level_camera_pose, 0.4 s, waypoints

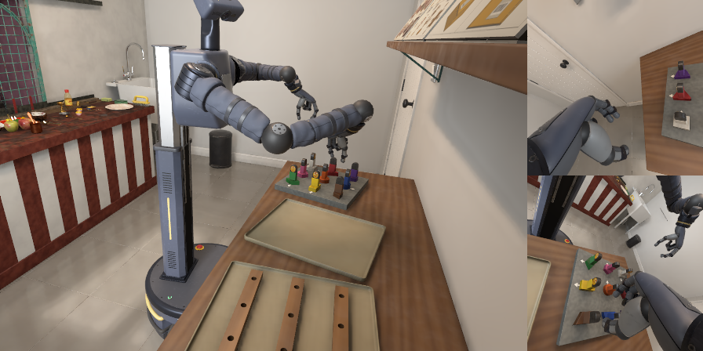R 299 407 1192, 17 98 10, -51 0 86, 27, tips 16 18 124, 15 76 126, 6 44 74, -10 40 64, -21 39 58. L 223 355 1601, 0 100 0, -97 0 -22, 51, tips 15 -13 124, 24 -79 125, 6 -80 125, -10 -40 66, -21 -39 60. Base. Camera 597, 2 39 92, 100 -5 0
R575602548517598510449500586027t500500500i500500500m500500500r500500500l500500500 L556589650500600500403500478051t500500500i500500500m500500500r500500500l500500500 B500500500

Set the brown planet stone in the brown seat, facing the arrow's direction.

R568594545509600501498500600027r500500501l500500501 L556589650500600500403500478052r500500499
